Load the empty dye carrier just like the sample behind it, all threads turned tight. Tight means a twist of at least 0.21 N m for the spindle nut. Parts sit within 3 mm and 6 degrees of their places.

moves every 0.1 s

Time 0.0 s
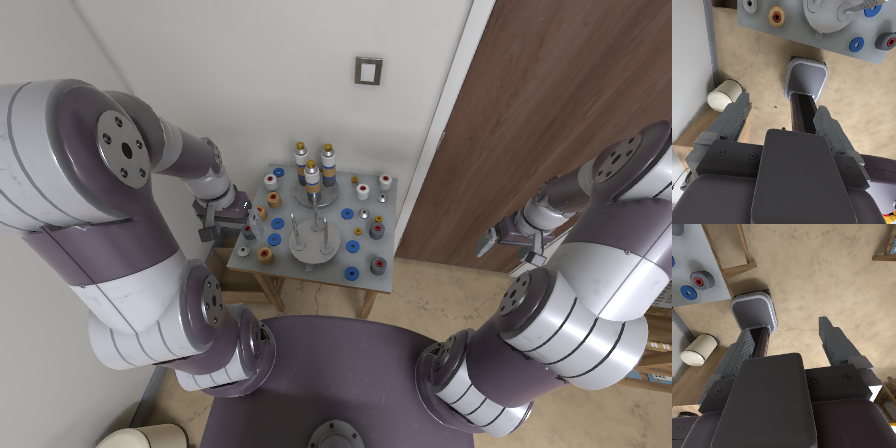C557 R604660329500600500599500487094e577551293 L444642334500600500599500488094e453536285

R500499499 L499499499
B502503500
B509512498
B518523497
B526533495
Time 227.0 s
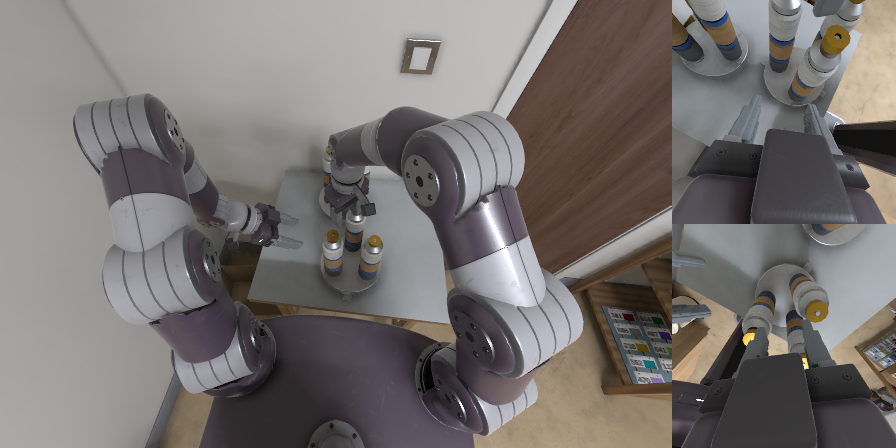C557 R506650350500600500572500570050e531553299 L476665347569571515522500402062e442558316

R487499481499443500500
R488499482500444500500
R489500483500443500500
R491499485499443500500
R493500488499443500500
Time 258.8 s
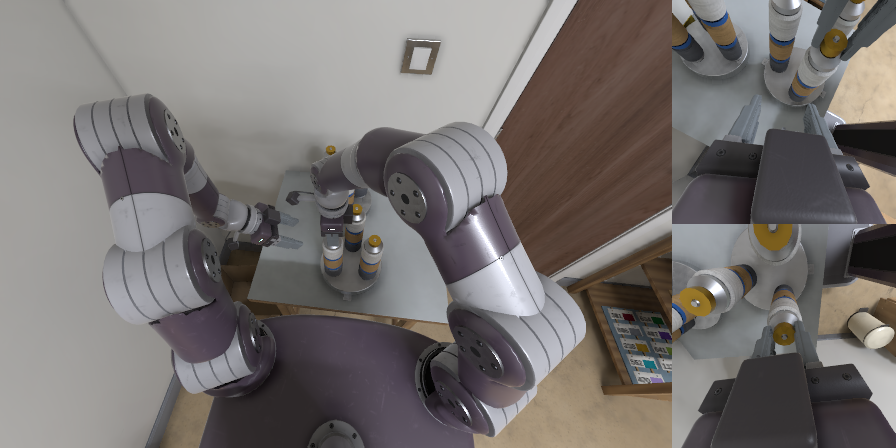C557 R499657340500600500496500400031e526554296 L476665347569571515522500402062e442558317

R500499499501502500540
R500499499501502500540
R501499499500501500540
R501500498500501500525
hold
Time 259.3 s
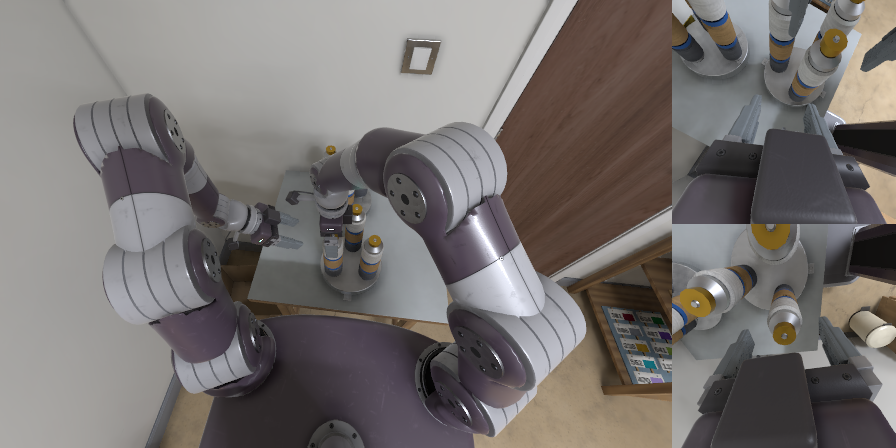C557 R498657340500600500494500400094e526554296 L476665347569571515522500402062e442558316

R501499499
hold
R501496499500499501500
R502493498500498501500
R504487498500496500500
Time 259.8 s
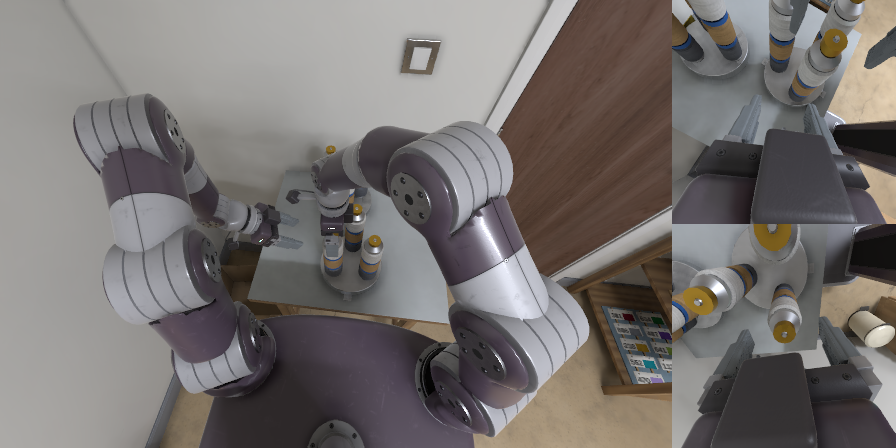C557 R499655340500600500496500400094e527553295 L476665347569571515522500402062e442558316

R507481497500494500500
R516477495500491500500
R525477493500487500500
R534480490500484499500
R539485489500482499500
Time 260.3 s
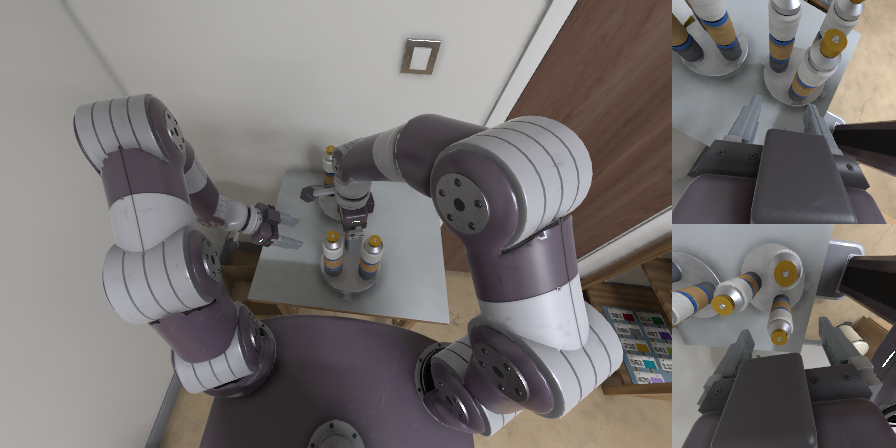C557 R510645336500600501518501402094e534547288 L476665347569571515522500402062e442558317

R540490488499481500500
R540493488499481500500
R539495489500481499500
R538496489500481499500
R538497488500481499500
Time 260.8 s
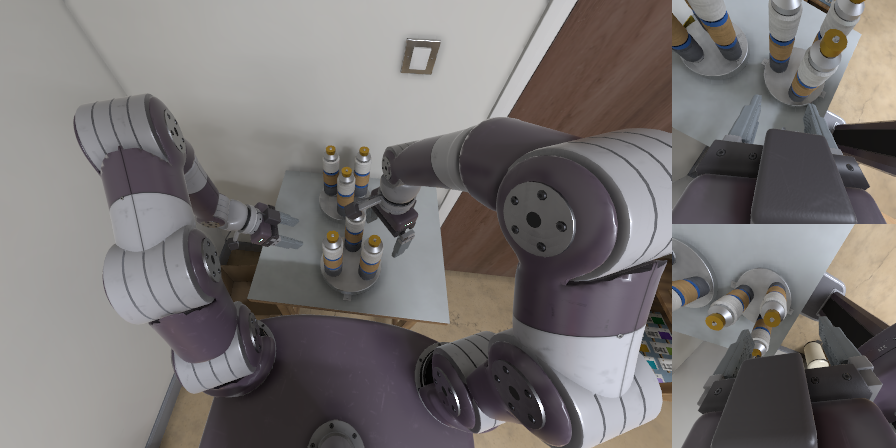C557 R530642331499600501551501414094e544542279 L476665347569571515522500402062e442558317

R540497488500481499500e512492489 Le500500499
R542498488499481499500e512491492 Le500500498
R543498487499481499500
R541498488500483499500
R536499489500487499500
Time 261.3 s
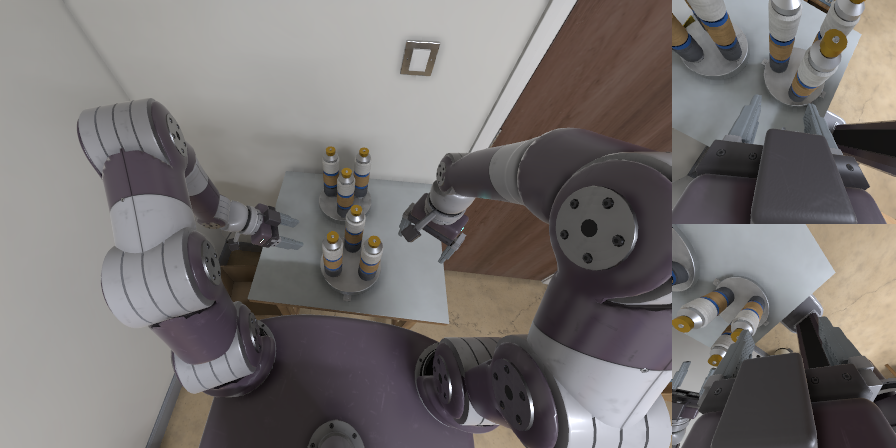C557 R551642325499600501576502435094e550540273 L476666347569571515522500402062e441560316

R528499491500491499500
R520499493499494499500
R511499497
hold
R500500499500500499500
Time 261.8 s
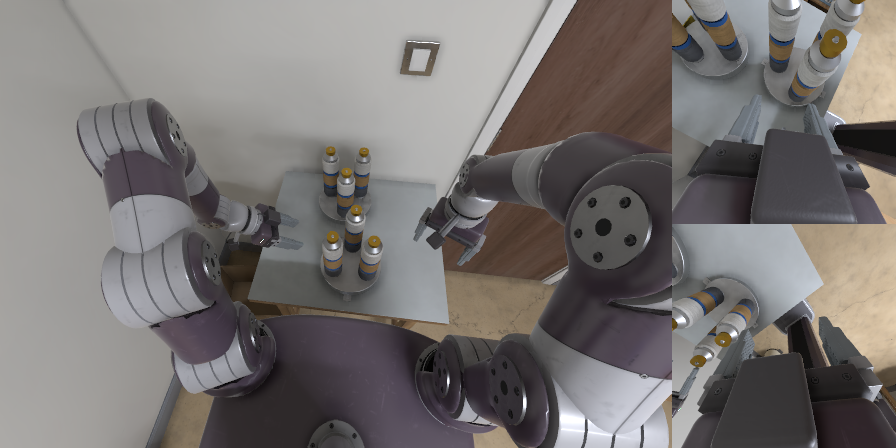C557 R558642324499600500581501441094e552539271 L476666347569571515522500402062e442560316

hold
hold
hold
hold
hold
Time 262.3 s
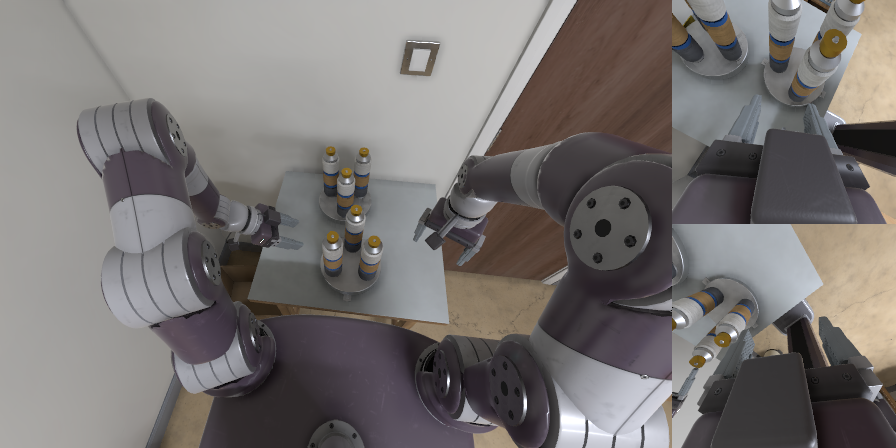C557 R558642324500600500581500441094e552539271 L476666347569571515522500402062e442560316

hold
hold
hold
hold
hold
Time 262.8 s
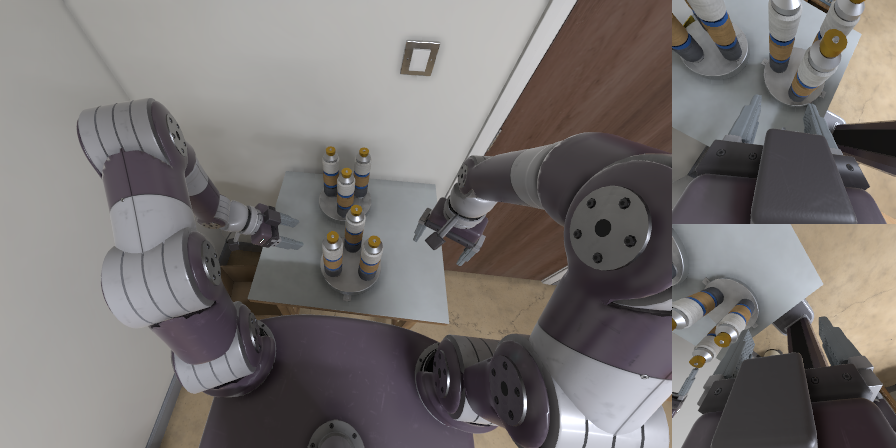C557 R558642324500600500581500441094e552539271 L476666347569571515522500402062e442560316

done
